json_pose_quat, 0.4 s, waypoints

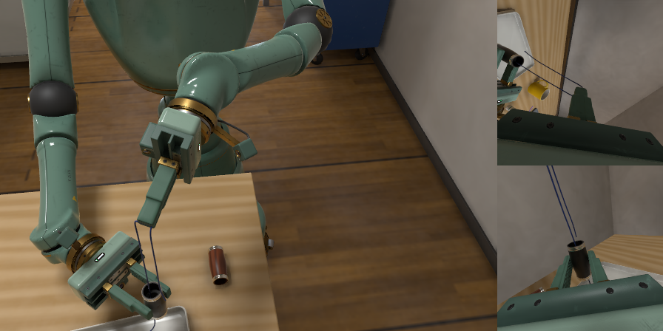R 669 -183 104, 78 62 1, 62 -78 0, 30. L 660 -158 293, 77 -56 -29, 34 -2 94, 0. Camera 991 -144 713, -65 22 -73, 31 95 1
{"right": {"position": [0.669, -0.183, 0.104], "rotation": [0.233, -0.666, -0.233, -0.669], "gripper": 0.030}, "left": {"position": [0.660, -0.158, 0.293], "rotation": [0.554, 0.679, 0.429, 0.219], "gripper": 0.000}}

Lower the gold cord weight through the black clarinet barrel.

{"right": {"position": [0.669, -0.182, 0.104], "gripper": 0.026}, "left": {"position": [0.607, -0.128, 0.231], "rotation": [0.483, 0.722, 0.458, 0.189]}}
